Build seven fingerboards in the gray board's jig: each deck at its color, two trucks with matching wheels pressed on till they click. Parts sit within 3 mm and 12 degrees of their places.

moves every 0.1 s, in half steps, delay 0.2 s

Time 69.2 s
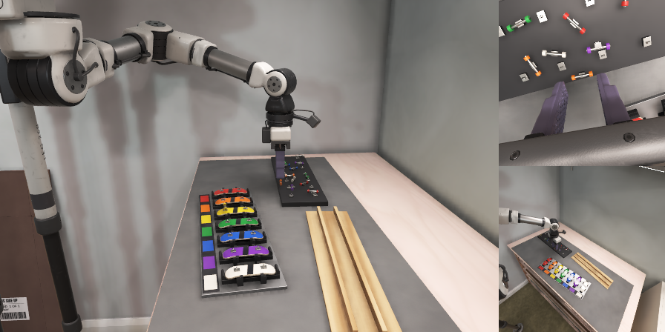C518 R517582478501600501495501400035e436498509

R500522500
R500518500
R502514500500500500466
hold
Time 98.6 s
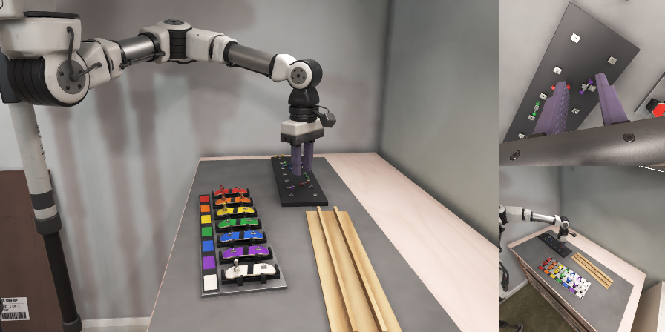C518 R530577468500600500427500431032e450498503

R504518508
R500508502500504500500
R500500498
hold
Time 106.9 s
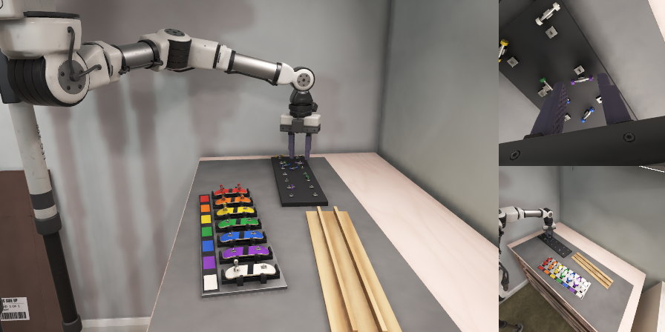C518 R534585518500600500594500467036e448503505

R500514500500500498465
hold
hold
hold
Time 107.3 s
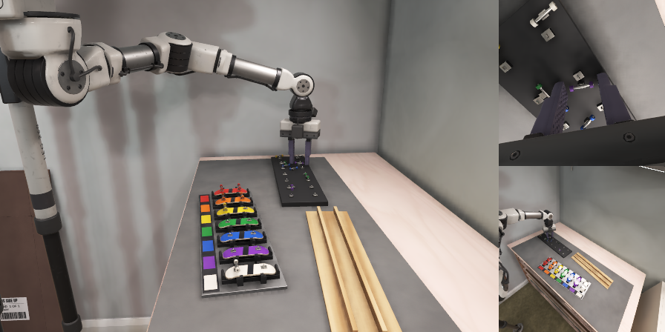C518 R534588518500600500594500467036e448505505

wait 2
R500498500
R500490500
R500476498
R496456488500506500500
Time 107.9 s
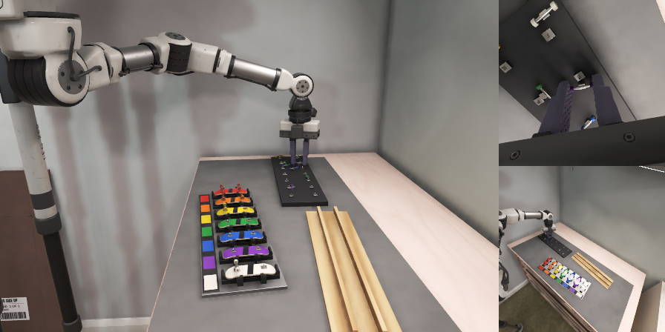C518 R534588518501600500594500467025e448505505

R489444470500514502500
R477450435500520502500
R466466401500524500500e464464509
R457484382500528500500
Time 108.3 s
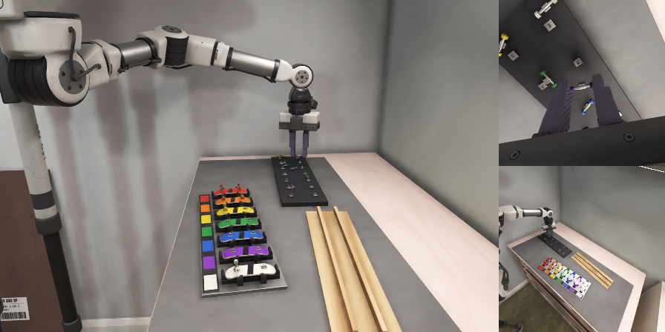C518 R533580516500600500593500463025e446500505

R455494376500528500500
R457500376498528502500
R457502374498528502500
R457500374498528500500
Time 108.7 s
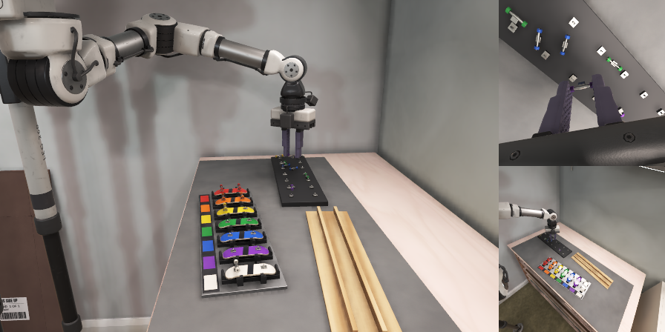C518 R526575493501600501584500446025e439493507

R455500374500528500500
R455500374500528500500
R455500374498528502500
R457500376498528502500
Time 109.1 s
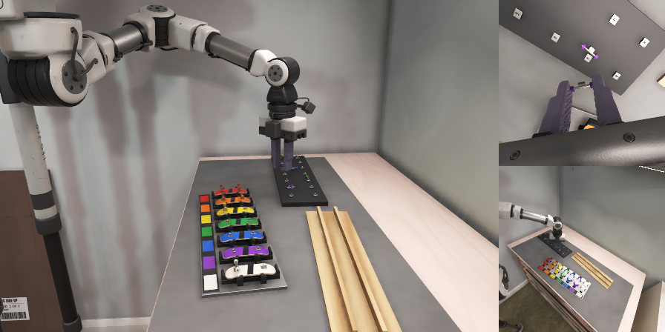C518 R517575466501600501571500430025e440488505

R457500376498528500500
R457500376500526500500
R455500376500526500500
R457500376500528500500
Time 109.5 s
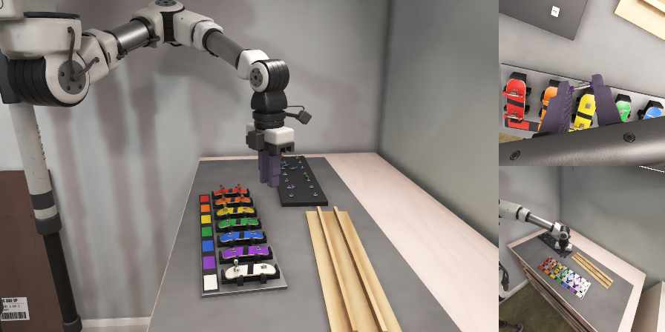C518 R507575440501600500555500417025e448486500

R457502378498528500500
R457502378498528502500e577514437
R457506384498528502500
R466518403500528500500
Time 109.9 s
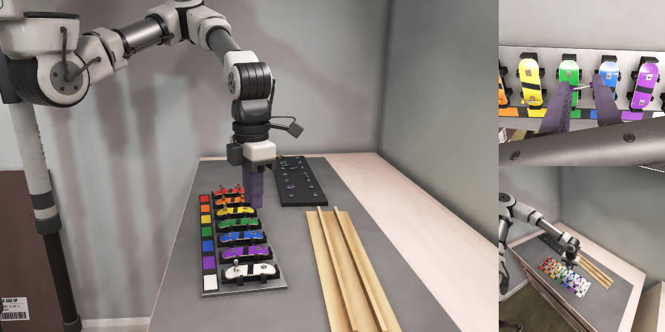C518 R498576414501600501538500407025e463485490

R475528431500526500500
R486530463498518500500
R496526488
R500516500
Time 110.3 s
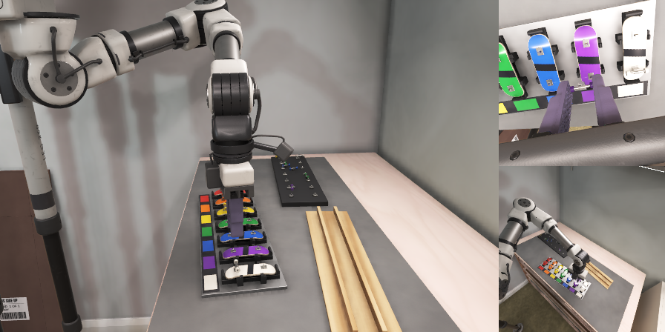C518 R491579393500600501518500402025e477489476

hold
hold
hold
hold
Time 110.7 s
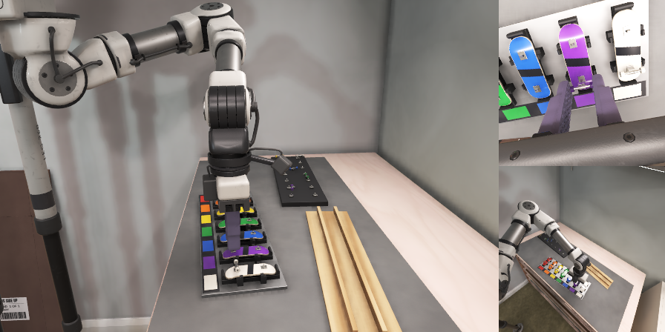C518 R491583391500600500515499401025e479491475

R500502500500502500500
R502506500
R502510500
R500510500
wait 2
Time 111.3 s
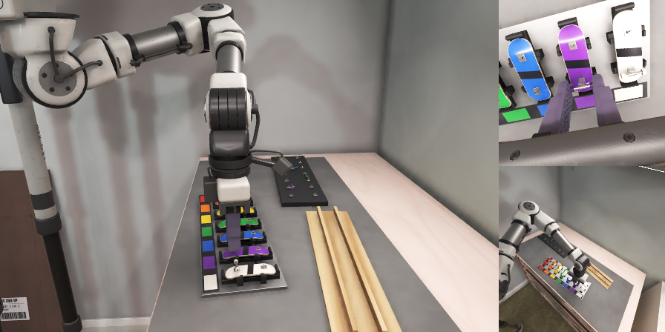C518 R491584391500600500514500401025e479492475

hold
R500506500
R500510500
R500514500
R500516500
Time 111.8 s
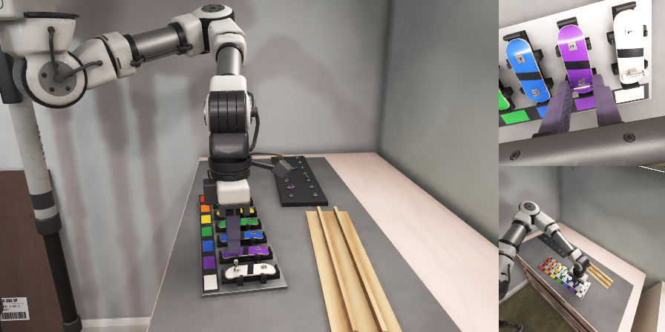C518 R491585391500600500514499401025e479492474

hold
hold
R500508500
R500502500500500500510
R500500500
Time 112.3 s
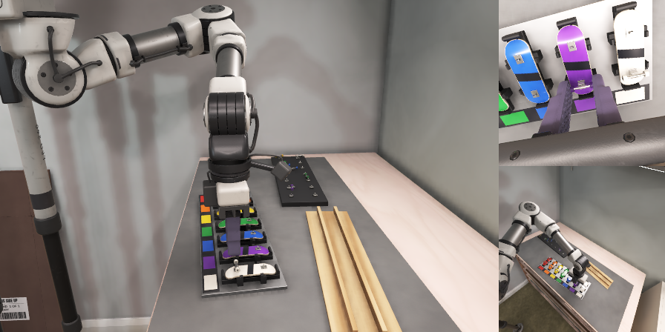C518 R491585391501600500514499401025e480493474

hold
hold
R500498500
R500486500500502500500
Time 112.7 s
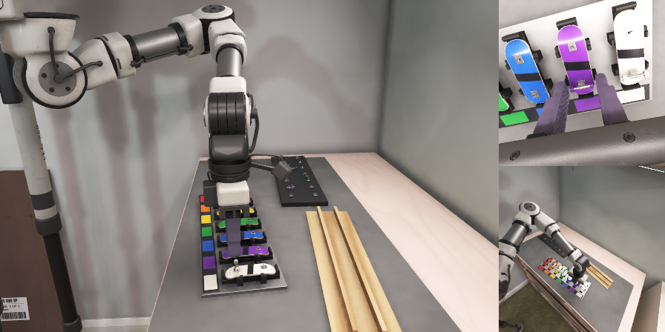C518 R491585391501600500514499401035e479492474

R502474504500504500500
R507462524500514500500
R514460549500526500500
R524470585500532500500
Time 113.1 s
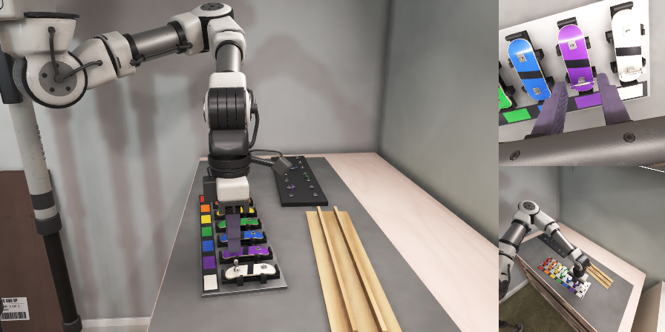C518 R491582392501600499513499401035e479491475

R531484611500532502500
R533494623500530502500
R535498625500532500500
R535500627502532500500
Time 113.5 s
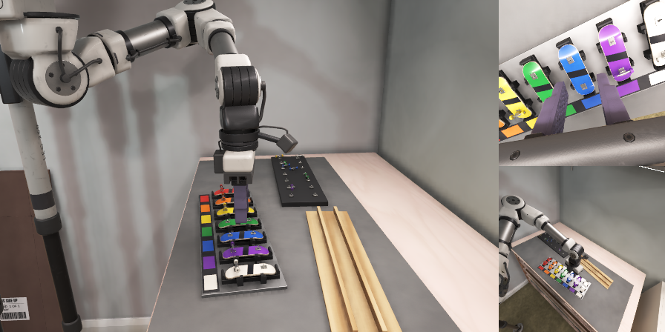C518 R495576408500600499492499400035e466487488

R535500627502532500500
R535502627500532500500
R535502625500532500500
R535500625502532500500
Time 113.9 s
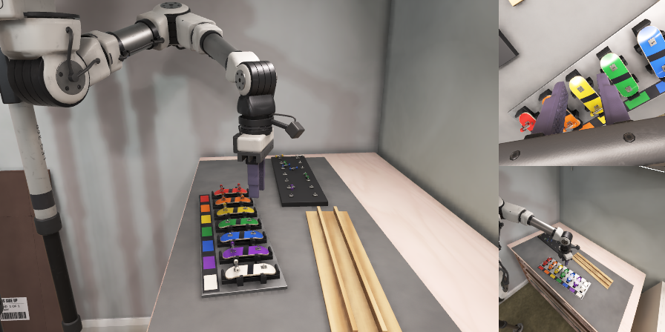C518 R502576434500600500470500405035e449488501

R535500625502532498500
R535500627500532498500
R535500627500532500500
R535500625502532500500
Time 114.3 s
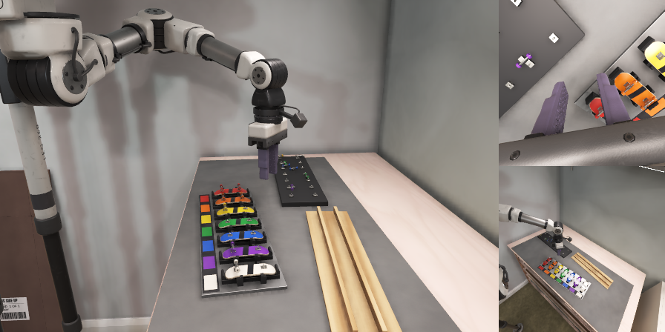C518 R510576461500600500449500414035e437491507

R535500625502532500500
R537502627502532498500
R535504623500532498500
R530512605502534500500
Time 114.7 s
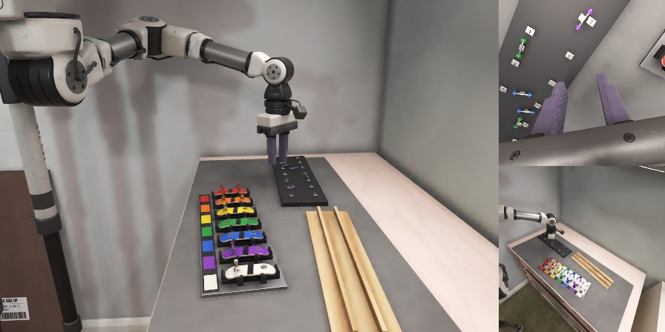C518 R517576488500600500431500428035e432495510

R525518583502532500500
R516526553502526500500
R509528528502520498500
R504518510502512498500
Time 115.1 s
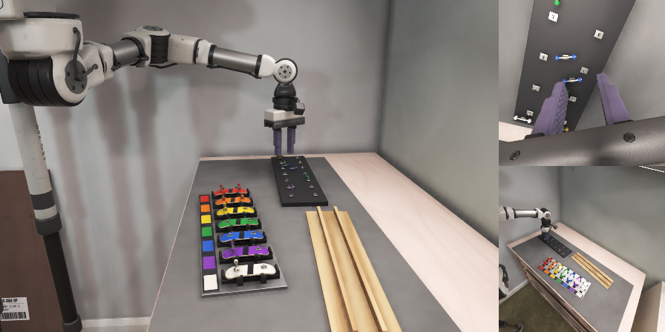C518 R523578510500600500416500446035e435501510

hold
hold
hold
R500510496
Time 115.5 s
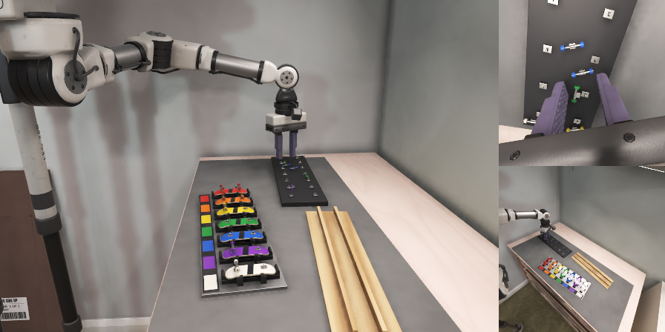C518 R524582514500600501411501454035e436504510

R500518494
R500524496
R500522498
R500518500
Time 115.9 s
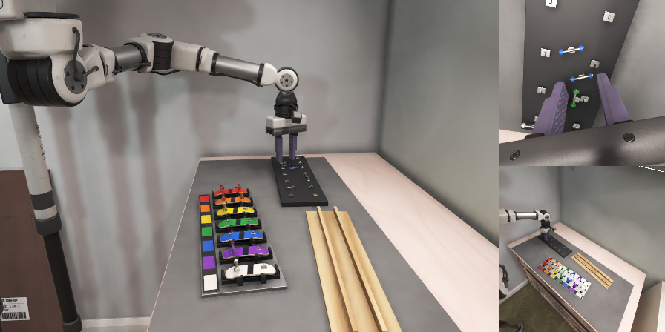C518 R524584513500600501411501454035e436505510

R500514500500500500466
hold
hold
hold
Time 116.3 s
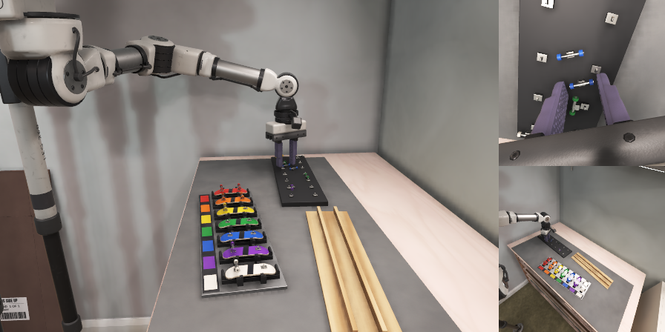C518 R524588513500600501411501454026e436507510

R500498500
R500490500
R500476498500498500500
R496458490500492500500
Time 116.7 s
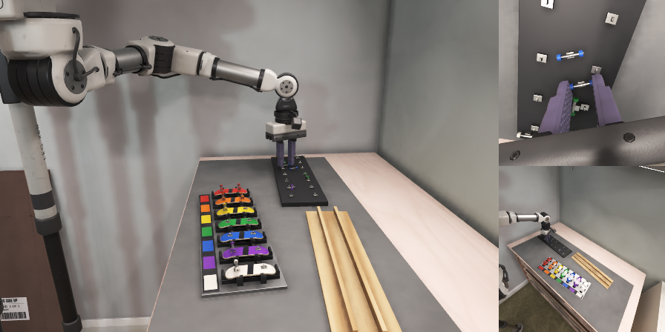C518 R524588513500600501411501454025e436507510

R489446474498484500500
R480450441498474500500
R470464407500468502500
R461482387500466502500
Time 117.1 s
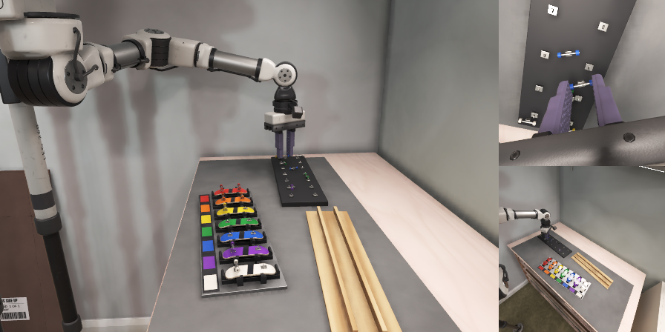C518 R522578510501600500416501447025e434502510

R459494382498466502500
R459500380498466500500
R459500380498464500500
R459500380500464500500
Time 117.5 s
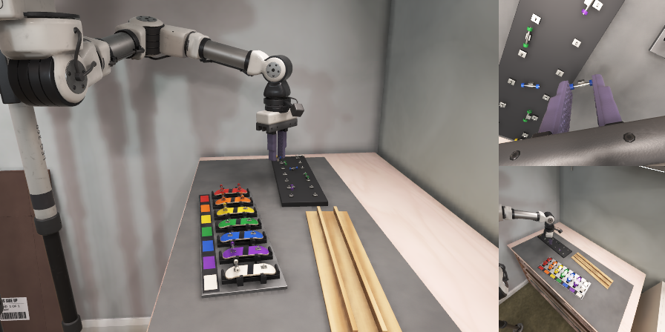C518 R515575486500600501431500427025e431495510

R459500382500464502500e524486489
R461500381498466500500
R461500381498464500500
R459500382498464500500
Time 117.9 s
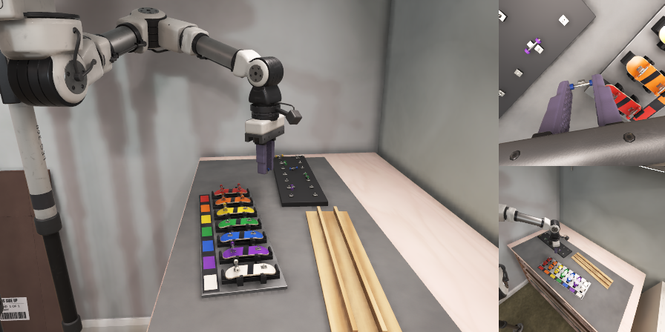C518 R506575461500600501452501412025e434490508

R459500382500464500500
R459502380500464500500
R461502381498464502500
R461502383498464500500
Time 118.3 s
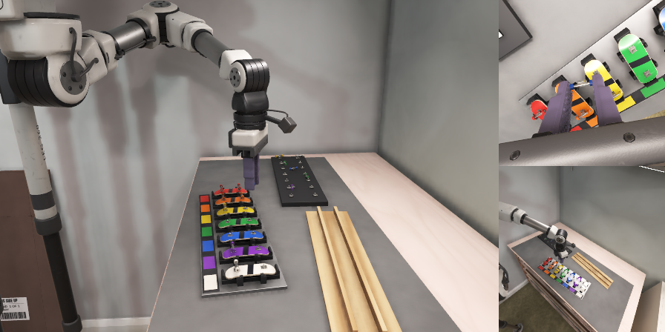C518 R498575436501600501476501403025e443487503

R463506389500464500500
R468518409500466500500
R477528435498468500500
R489530466498476500500
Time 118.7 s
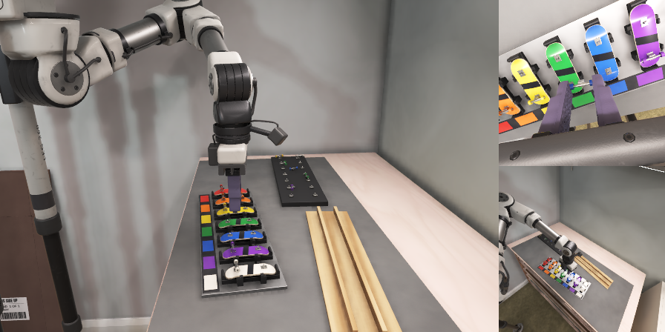C518 R490576412501600501501501400025e460485492

R496526488
hold
R500504500
hold
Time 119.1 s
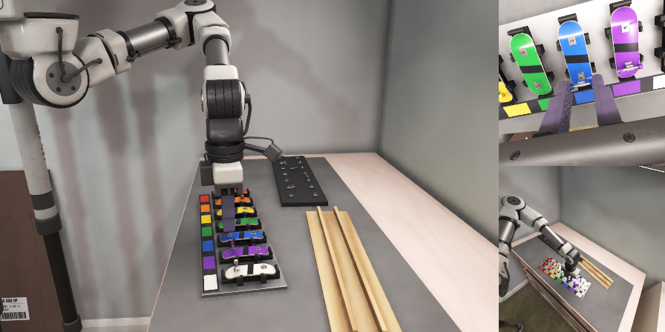C518 R488582405500600500515500401025e468487486

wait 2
R502504500
R504508500
R502510500
R500510500
hold
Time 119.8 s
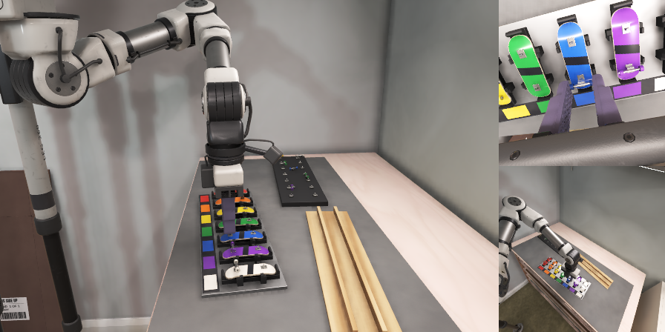C518 R488583405500600500515500401025e469488486

hold
hold
R500504502
R500510502
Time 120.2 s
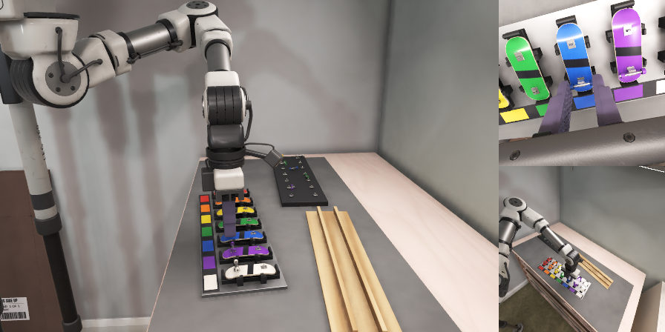C518 R488584405500600500514500401025e469489486

R500514500
R500516500
R500518500
R500516500
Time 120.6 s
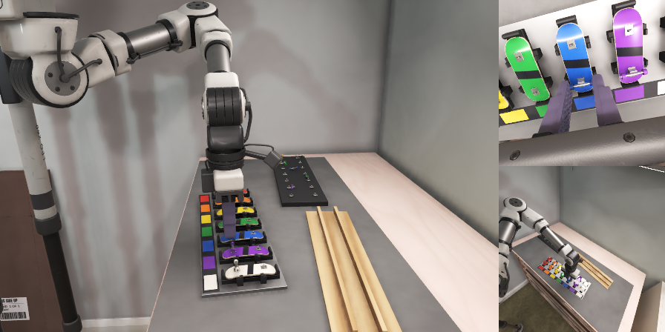C518 R488585405501600500514500401025e469489486

R500508500
R500502500500500502510
R500500500
R500500500500500500500
hold
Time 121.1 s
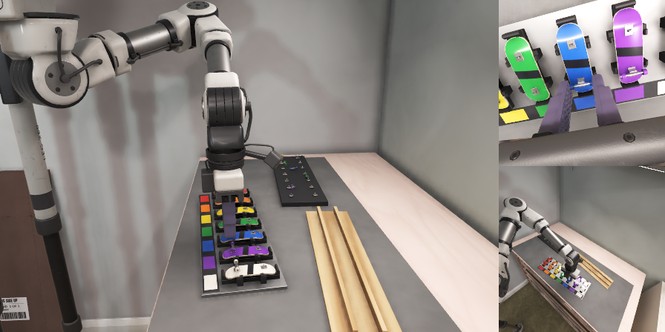C518 R488585405500600500514500401025e469489485

R500498500
R500486500500502500500
R502474504500506500500
R509464524500518500500
